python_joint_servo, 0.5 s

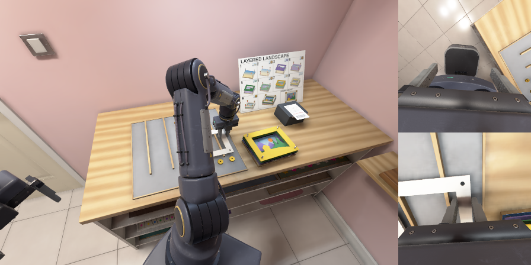R joints 42 33 -54 91 33 51 -54, 145 -651 31, 0 0 -100, -76 -65 -1, 28. L joints -47 25 -5 86 -13 83 45, 377 -12 291, 0 0 -100, 0 -100 0, 110. Torso joints 479. Base. Head -64 48. Camera 6 -74 692, 29 -61 -74, -90 -43 0
right.servo_j([0.734, 0.583, -0.936, 1.583, 0.580, 0.889, -0.944])
right.gripper.move(0.028)
left.servo_j([-0.817, 0.436, -0.087, 1.502, -0.222, 1.448, 0.788])
left.gripper.move(0.110)
torso.move(0.479)
base.move(0.000, 0.000, 0.000)
head.move(-1.126, 0.833)

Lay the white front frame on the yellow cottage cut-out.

right.servo_j([0.711, 0.555, -0.957, 1.580, 0.553, 0.915, -0.925])
right.gripper.move(0.000)
head.move(-1.123, 0.834)
